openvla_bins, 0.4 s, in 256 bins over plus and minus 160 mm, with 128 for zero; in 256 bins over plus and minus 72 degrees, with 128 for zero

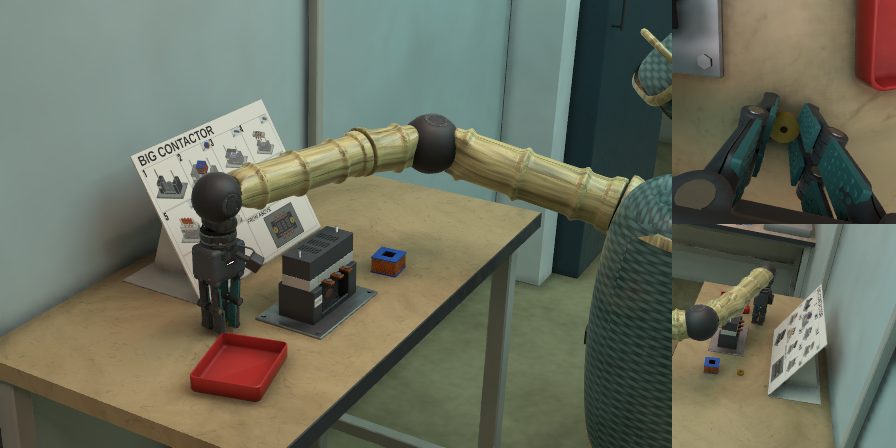R -205 166 1898, -2 91 41, -65 30 -70, 22. Camera 937, 1 -92 -40

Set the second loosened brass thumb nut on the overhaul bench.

128 128 128 128 128 128 86
